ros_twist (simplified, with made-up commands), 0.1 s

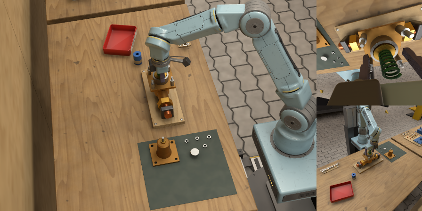R 519 -218 146, -1 0 -100, 0 -100 0, 70. Base. Camera 693 1013 1480, -8 -64 -77, -98 18 -5

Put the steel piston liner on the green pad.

twist: {linear: {x: -0.002, y: -0.014, z: -0.023}, angular: {x: 0.04, y: -0.01, z: 0.00}}
gripper: {position: 0.070}
cmd_vel: {linear: {x: 0.000, y: 0.000}, angular: {z: 0.00}}
